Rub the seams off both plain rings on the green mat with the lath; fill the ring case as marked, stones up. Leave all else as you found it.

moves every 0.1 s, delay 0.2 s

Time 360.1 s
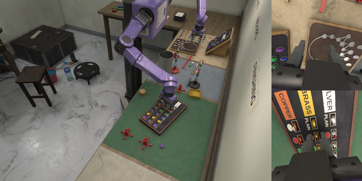C545 R548722437500600500573500432021e483629474 L631704608500600500410500543056e625593670

R495466493e483522511
R488463485e487518509
R479463475500500501540e489513508
R471462464500500501540
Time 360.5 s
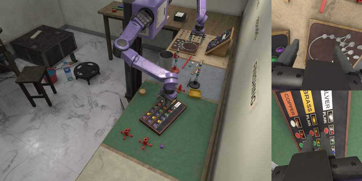C545 R548714437501600500573500432021e478636477 L631704608500600500410500543084e625593670

R467462459500500501540
R468465460500500500528
R474472467
R482481478
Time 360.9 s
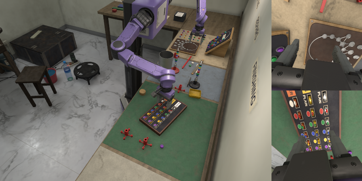C545 R540702427500600500573500432065e475639480 L631704608500600500410500543084e625593670

R491489488 L500500501
R496495495
hold
hold
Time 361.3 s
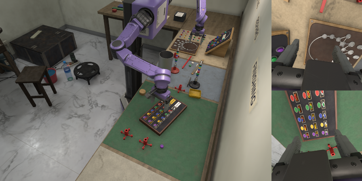C545 R533694418501600500573500432085e475638479 L631704608500600500410500543084e625593670

hold
hold
hold
hold
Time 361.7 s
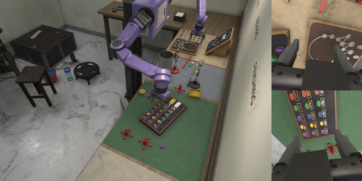C545 R532694418501600500573500432085e475638479 L631704608500600500410500543084e625593670

R500500500
hold
hold
hold
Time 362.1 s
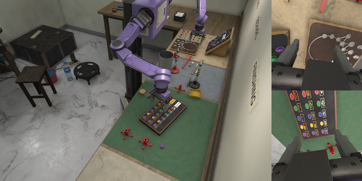C545 R532694418500600500573500432085e475638479 L631704608500600500410500543084e625593670

done
